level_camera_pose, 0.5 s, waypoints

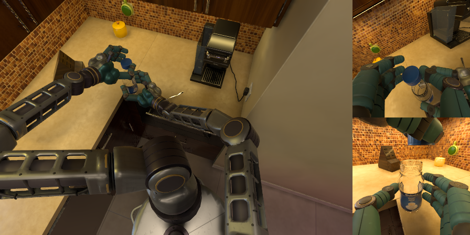R -280 931 735, -73 14 67, 67 -1 74, 75, tips 0 -53 232, 37 49 235, 0 50 234, -37 50 234. L -272 770 759, 43 44 79, 72 36 -59, 46, tips 0 41 232, 37 -34 234, 0 -33 234, -37 -39 235. Camera 1011, 0 88 47, 100 0 0
R430733434427514567567499574075t500500500i500500500m500500500r500500500 L432693440543544579572536441046t500500500i500500500m500500500r500500500

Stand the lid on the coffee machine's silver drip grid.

R438731426427514567567500574105t500486500i500515500m500515500r500515500 L442689449542544579572536441030t500496499i500501500m500501500r500506498
